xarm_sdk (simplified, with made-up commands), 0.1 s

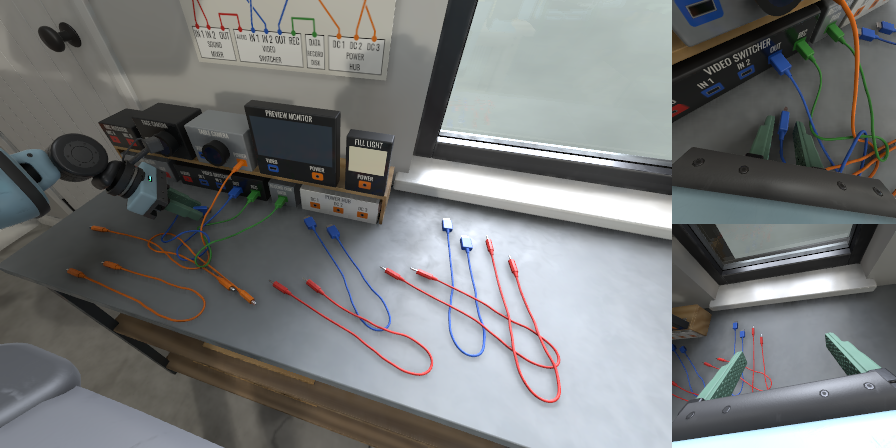R 505 -343 264, 69 11 -71, 15 -99 -1, 110. L 561 457 22, 41 -45 -79, -74 -68 0, 27. Base. Head 17 46. Camera 230 24 433, 67 21 -72, 29 -96 0
right.set_servo_cartesian([504.9, -343.3, 263.7, -179.3, -44.7, 8.2])
right.set_gripper_position(850)
left.set_servo_cartesian([561.5, 457.0, 22.0, -179.7, -37.6, -47.7])
left.set_gripper_position(210)
base.move(0.0, 0.0, 0.0)
head.move(17.1, 45.8)

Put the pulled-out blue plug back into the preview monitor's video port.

left.set_servo_cartesian([561.3, 457.1, 22.0, -179.7, -37.5, -47.7])
left.set_gripper_position(1)
base.move(0.1, 0.0, 0.0)
